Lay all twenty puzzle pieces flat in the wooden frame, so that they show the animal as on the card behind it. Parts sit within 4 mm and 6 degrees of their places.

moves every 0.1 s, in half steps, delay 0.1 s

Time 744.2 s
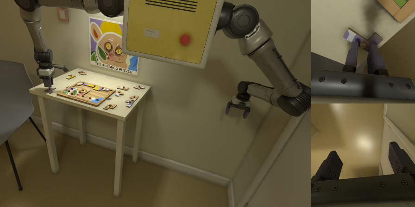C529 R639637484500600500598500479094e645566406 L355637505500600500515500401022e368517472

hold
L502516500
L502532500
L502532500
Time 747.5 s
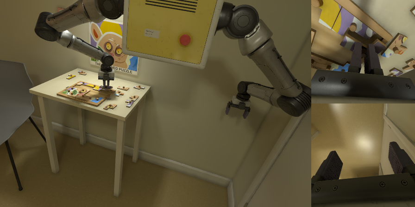C529 R639637484500600500598500479094e645567406 L437636520500600500598500518010e379548481

hold
L498502500
hold
hold
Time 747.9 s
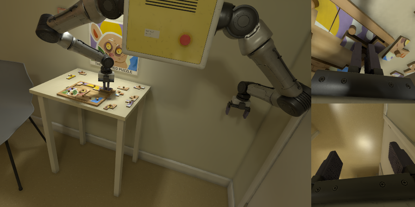C529 R639637484500600500598500479094e645567406 L437638520500600500598500518010e379549481

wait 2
L500502500
L500506500
L500510500
L500514500
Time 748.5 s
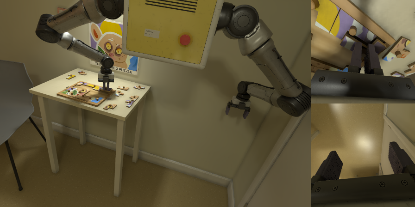C529 R639637484500600500598500479094e645567406 L437639520500600500598500518010e380550481

L500514500
L502510502
L501506504
hold
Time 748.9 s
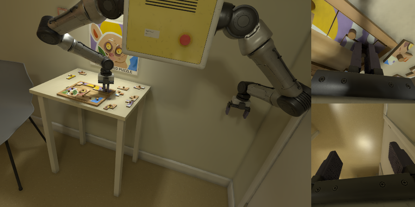C529 R639637484500600500598500479094e645567406 L437642520501600500598499518010e381551481

hold
hold
L500500500500500500510
L500500500500500500507
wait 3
